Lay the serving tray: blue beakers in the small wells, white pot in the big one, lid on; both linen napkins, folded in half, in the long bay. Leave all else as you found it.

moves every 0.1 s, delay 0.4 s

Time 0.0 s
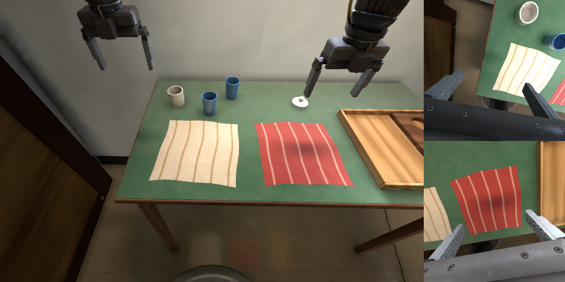C550 R578579355500600500600500500110e612505304 L449567367500600500600500500110e421498311 E500549

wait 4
Re501498501 Le497498501
hold
Re503496502 Le495496502
Re503497502 Le495496503
R500500500e503495502 L500500500e494495503
Re503496502 Le495495503
Re503495502 Le495494503
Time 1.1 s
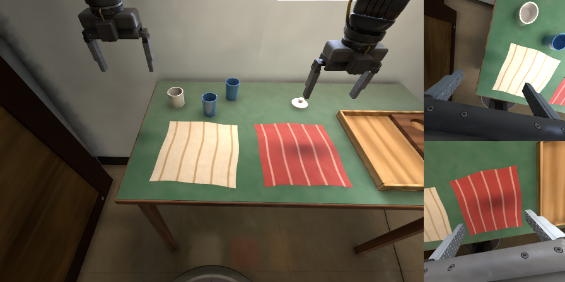C550 R578580355500600500600500500110e612506305 L449568367500600500600500500110e421499311 E500549

Re503494503 Le495494503
R500501500e503494503 Le494494504
Re503494503 Le494493504
Re503493503 Le494493504
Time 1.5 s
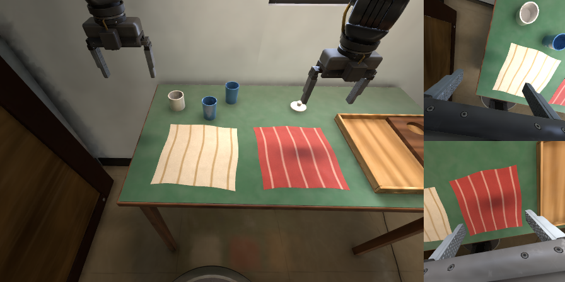C550 R578585355500600500600500500110e613509305 L449573367500600500600500500110e419502312 E500549

Re503492504 Le494492504
Re503492504 Le494492505
Re503491504 L500501500e494491505
Re503492504 Le495492505
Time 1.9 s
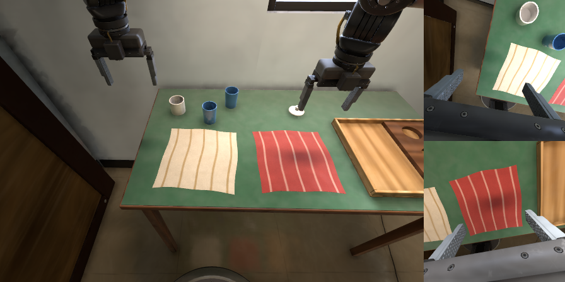C550 R578591355500600500600500500110e614512307 L449579367500600500600500500110e417505314 E500549

Re503491504 Le495491505
Re502491504 Le495491505
Re502491504 Le496491505
Re502492504 Le496492505
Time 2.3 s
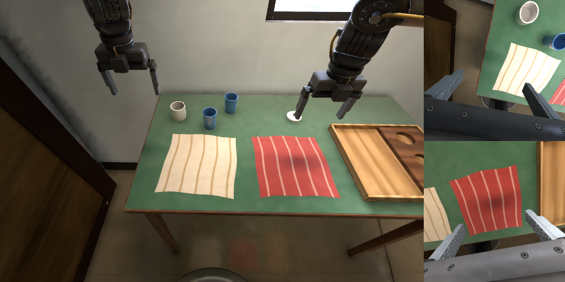C550 R578599355500600500600500500110e615517308 L449587367500600500600500500110e415509316 E500549

Re502491504 Le496491505
Re501491505 Le497491505
Re501491504 Le497491505
Re500491504 Le498491505
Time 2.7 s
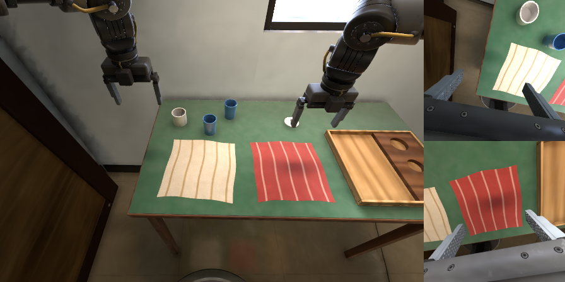C550 R578607355500600500600500500110e616522310 L449596367500600500600500500110e413514318 E500549

Re500491504 Le498491504
Re500492504 Le498492504
Re500492504 Le498492504
Re500491504 Le499492504
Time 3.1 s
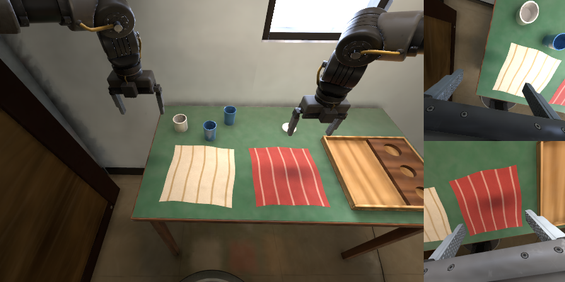C550 R578617355500600500600500500110e617527312 L449605367500600500600500500110e412520320 E500549

Re499491504 Le499491504
Re499491504 Le500492504
Re499492504 L500499500e500491504
Re499492504 Le500492504
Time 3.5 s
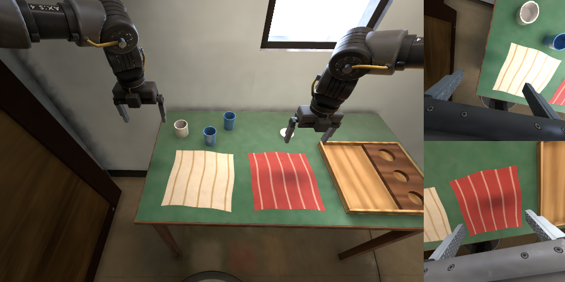C550 R578625355500600500600500500110e617533314 L449614367500600500600500500110e411525322 E500549

Re498491504 Le500491504
Re498491504 Le501492504
Re498491503 Le501491503
Re498492503 Le501492503
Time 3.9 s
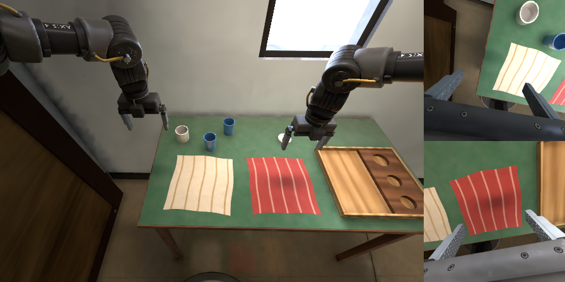C550 R578633355500600500600500500110e616537315 L449622367500600500600500500110e411530323 E500549

Re497492503 Le501492503
Re497491503 Le502492503
Re496491503 Le502492503
Re496492503 Le502491503
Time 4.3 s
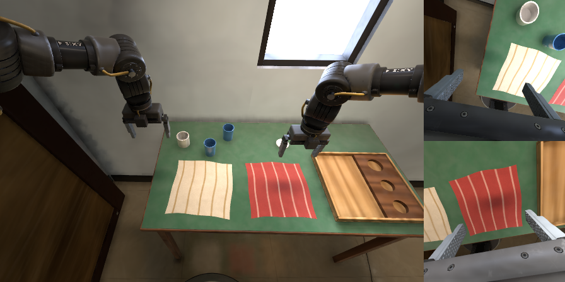C550 R578644355500600500600500500110e615545317 L449633367500600500600500500110e412537325 E500549

Re497492502 Le502492502
Re497493502 L500499500e502494502
Re498494501 Le502494502
Re497494501 Le503494501
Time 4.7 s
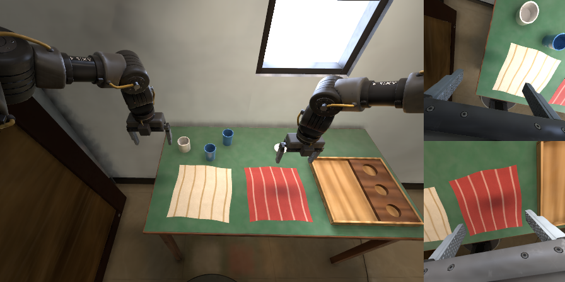C550 R578654355500600500600500500110e614551318 L449643367500600500600500500110e412544326 E500549

R500499499e497495501 Le502496501
Re497495501 Le502495500
R500499500e497496501 Le502495501
Re498497501
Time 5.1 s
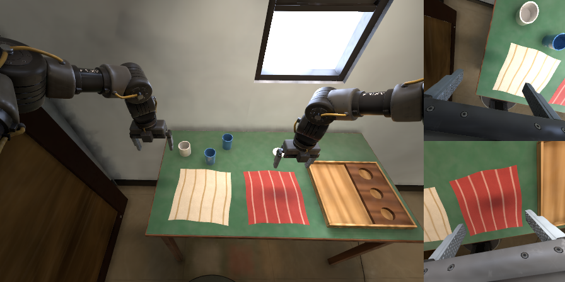C550 R578662355500600500600500500110e612556319 L449650367500600500600500500110e414549327 E500549

Re498496501 Le502497500
Re498497500 Le502497500
L500498500
hold
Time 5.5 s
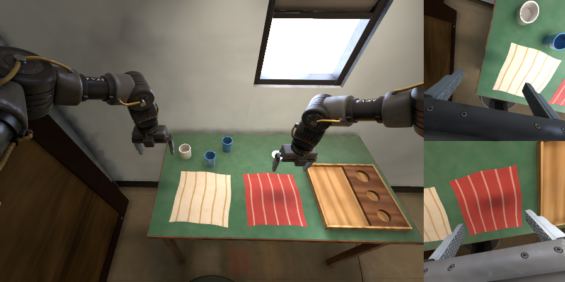C550 R578668355500600500600500500110e611560320 L449656367500600500600500500110e415553327 E500549

Re499498500 Le501498500
hold
hold
hold
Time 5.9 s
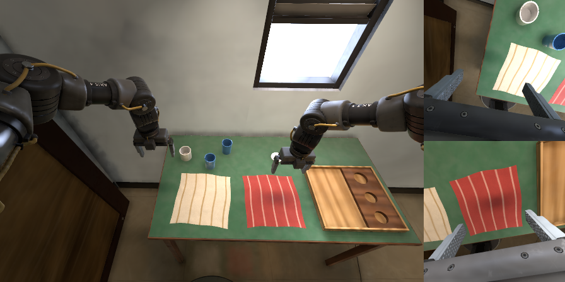C550 R578672355500600500600500500110e610563320 L449660367500600500600500500110e416556327 E500549

hold
hold
hold
B500500496
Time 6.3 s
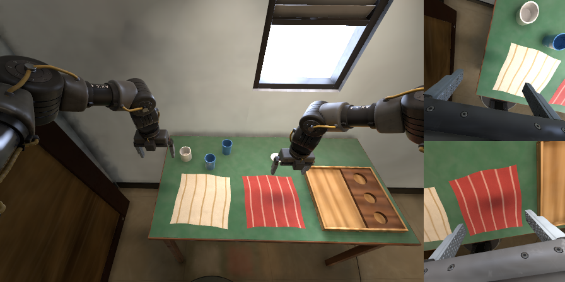C550 R578673355500600500600500500110e609564320 L449661367500600500600500500110e416557327 E500549

B500500486
B500500471
R502500499 L503499500 B500500456
R503500499 B500500442
R503500499 L504499500 B500500434
R502500499 B500500428
